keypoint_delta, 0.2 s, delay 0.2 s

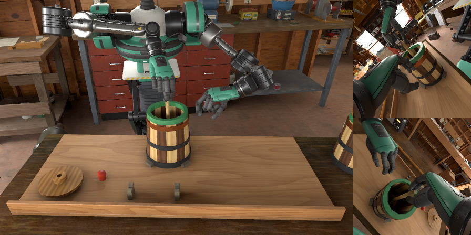R -36 413 833, 0 100 -1, 31 -1 -95, 16, tips 15 32 125, 22 63 125, 4 64 126, -10 40 66, -21 39 60. L 106 479 816, -34 94 1, 94 34 -4, 36, tips 15 -22 125, 23 -72 125, 6 -73 125, -10 -40 66, -21 -39 60. Base. Camera 1440, 0 52 86, 100 1 0

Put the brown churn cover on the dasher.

R449475477486500545512499454t500475499i502526500m502525500r500500500l500500500 L500500500496498501504501500t499500500i500499500m500500500r500500500l501500500 B500500500
